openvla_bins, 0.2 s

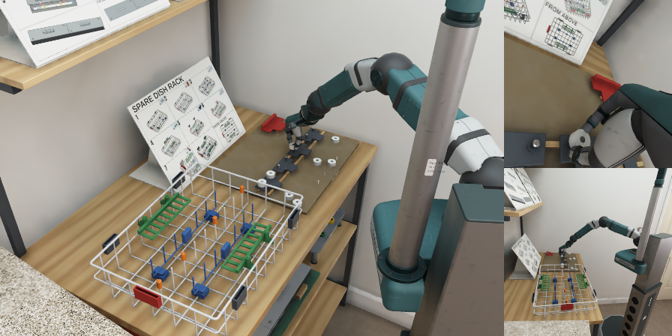R 138 -80 1717, 0 82 58, -42 -52 74, 11, tips 16 29 124, 16 64 125, 7 44 63. Base. Camera 998, 0 -81 -58

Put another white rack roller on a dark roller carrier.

128 128 128 127 128 128 0 128 128 128 128 128 128 128 128 128 128 128 128
